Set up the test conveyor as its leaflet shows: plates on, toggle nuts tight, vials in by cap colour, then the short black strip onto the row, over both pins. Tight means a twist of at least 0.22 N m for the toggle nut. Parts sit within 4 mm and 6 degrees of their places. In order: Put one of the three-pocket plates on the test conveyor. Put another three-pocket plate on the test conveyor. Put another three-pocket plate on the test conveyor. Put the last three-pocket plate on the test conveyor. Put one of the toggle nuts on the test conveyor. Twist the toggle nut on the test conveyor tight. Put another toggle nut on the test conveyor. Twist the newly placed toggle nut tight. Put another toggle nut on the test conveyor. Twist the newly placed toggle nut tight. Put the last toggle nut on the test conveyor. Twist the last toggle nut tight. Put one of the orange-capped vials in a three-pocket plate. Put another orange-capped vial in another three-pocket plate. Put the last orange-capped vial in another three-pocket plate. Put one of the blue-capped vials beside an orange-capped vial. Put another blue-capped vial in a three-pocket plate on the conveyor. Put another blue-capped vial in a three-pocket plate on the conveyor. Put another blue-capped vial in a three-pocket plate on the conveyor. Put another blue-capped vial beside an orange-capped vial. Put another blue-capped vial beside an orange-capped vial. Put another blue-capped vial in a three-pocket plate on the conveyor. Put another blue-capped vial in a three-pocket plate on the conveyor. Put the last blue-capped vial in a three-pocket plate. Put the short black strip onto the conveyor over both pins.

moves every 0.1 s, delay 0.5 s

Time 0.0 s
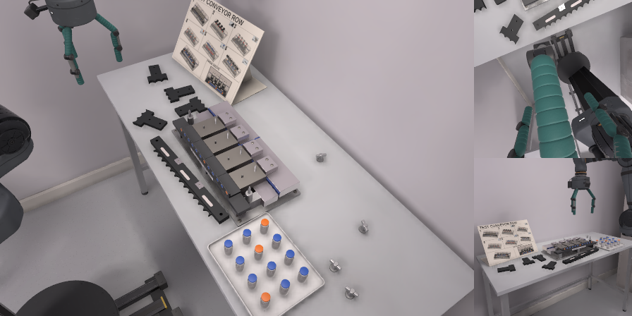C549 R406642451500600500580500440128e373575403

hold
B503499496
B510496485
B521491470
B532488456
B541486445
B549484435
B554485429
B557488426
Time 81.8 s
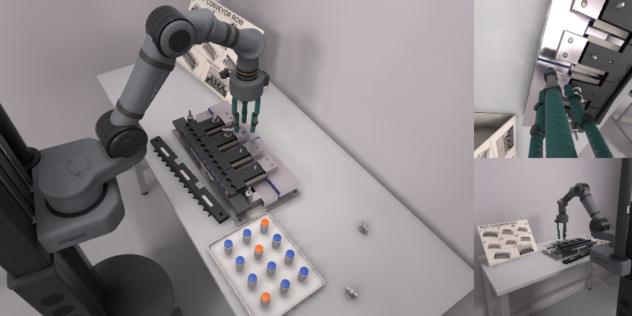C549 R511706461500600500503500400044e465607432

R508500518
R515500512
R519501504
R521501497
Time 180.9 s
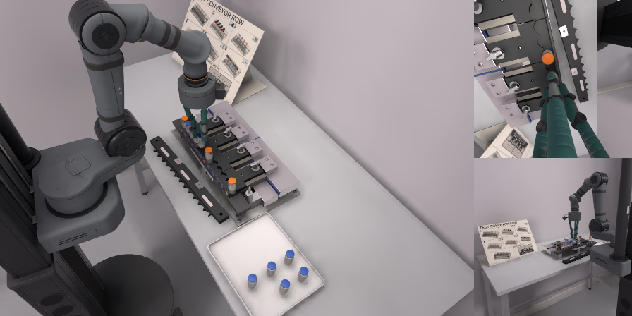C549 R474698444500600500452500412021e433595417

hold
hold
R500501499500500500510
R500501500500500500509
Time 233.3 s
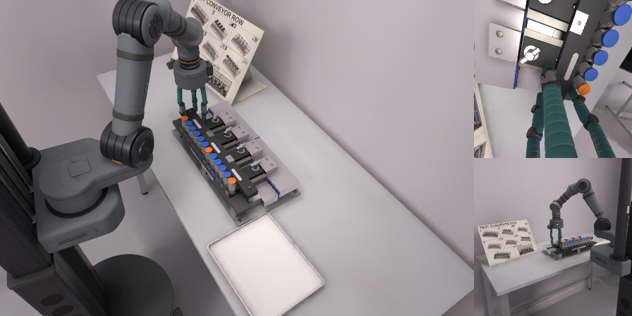C549 R467709479501600497503497400058e447603436

hold
R500486500
R500471500
R500461500
R500458500
R500458500
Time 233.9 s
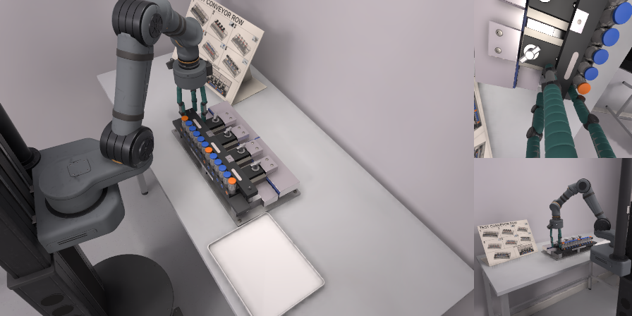C549 R466709479501600497503497400058e447603436

R500462500499500500532
R500468500
R500476500
R500487500
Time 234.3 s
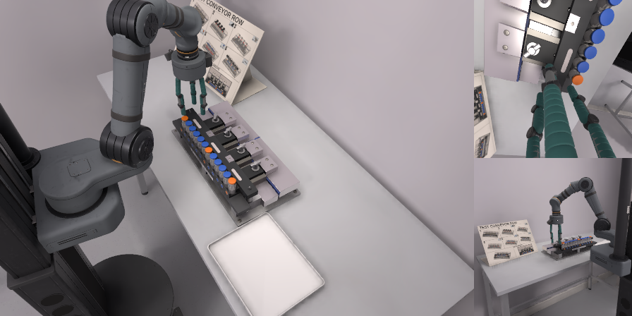C549 R466696479501600498503498400058e444600430

hold
hold
hold
hold
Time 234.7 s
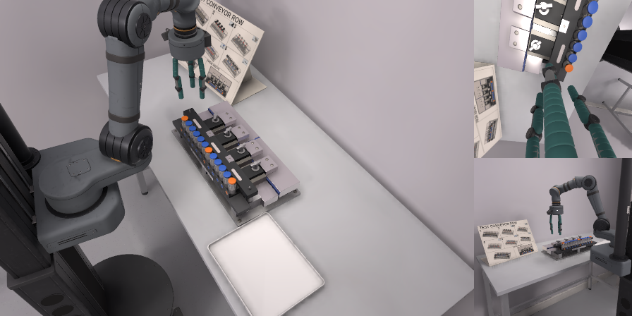C549 R466681479501600498502498400067e442598428

hold
hold
hold
hold
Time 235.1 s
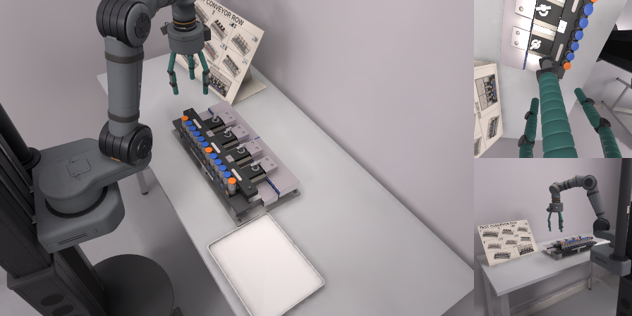C549 R466679479501600497502497400090e442598428

hold
hold
hold
hold
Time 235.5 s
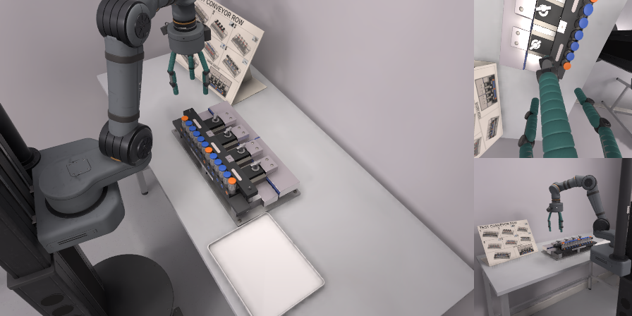C549 R466679479501600497502497400090e442598428

hold
hold
hold
hold
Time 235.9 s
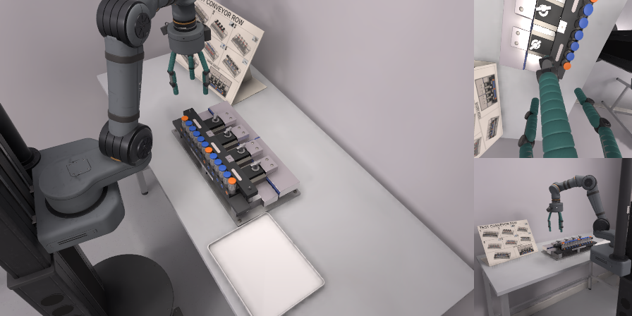C549 R466679479501600497502497400090e442598428

done
